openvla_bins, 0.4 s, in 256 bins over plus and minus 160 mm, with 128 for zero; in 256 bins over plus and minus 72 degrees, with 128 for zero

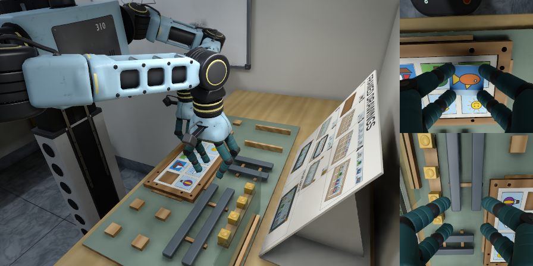R 28 72 592, 8 86 51, -88 -18 45, 35, tips 19 -25 131, 19 25 131, -19 25 131, -19 -25 131. L -23 14 837, 9 86 51, 51 -48 72, 26, tips 19 21 131, 19 -21 131, -19 -21 131, -19 21 131. Base. Camera 492, -9 -86 -50

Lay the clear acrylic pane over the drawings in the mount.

152 146 55 128 128 128 80 128 128 128 128 128 128 128 128 128 128 128 128 93 171 68 128 126 127 25 128 128 128 128 128 128 128 128 128 128 128 128 128 128 128
